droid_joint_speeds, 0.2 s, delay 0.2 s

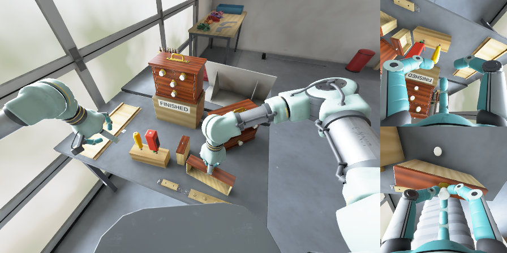R joints 89 28 -116 114 100 -80 -109, 413 -113 926, 0 -1 -100, -75 -66 1, 17, tips 0 -16 145, 16 8 145, -14 8 145. L joints 67 59 -61 119 108 -106 25, 485 270 1065, 28 -14 -95, -40 88 -25, 43, tips 0 30 132, 26 -14 132, -25 -15 132. Torso joints 474. Base. Head -4 47. Camera 105 -4 1509, 68 -5 -73, -7 -100 0

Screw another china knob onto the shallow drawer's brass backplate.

[0.08, -0.03, -0.11, -0.01, 0.01, 0.14, 1.83, 0.86, 0.000, 0.000, 0.000, 0.000, 0.000, 0.000, 0.000, 0.000, 0.000, 0.00, 0.00, 0.00, 0.00, 0.00, 0.00, 0.00, 0.70, 0.000, 0.000, 0.000, 0.000, 0.000, 0.000, 0.000, 0.000, 0.000, 0.000, 0.000, 0.000, 0.00, 0.00, 0.00]
